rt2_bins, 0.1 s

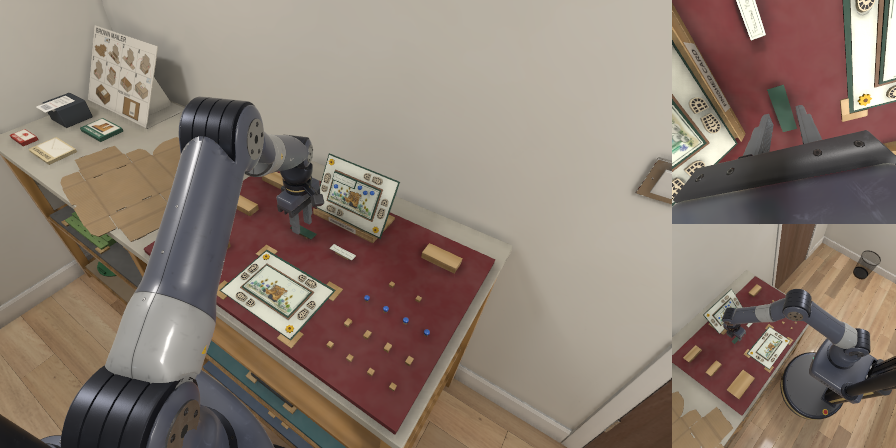R 605 230 56, 0 0 -100, -100 1 0, 36. Base. Camera 61 -285 764, 58 43 -69, 59 -81 -1

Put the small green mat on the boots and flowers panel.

0 129 128 125 128 128 128 171 128 128 128
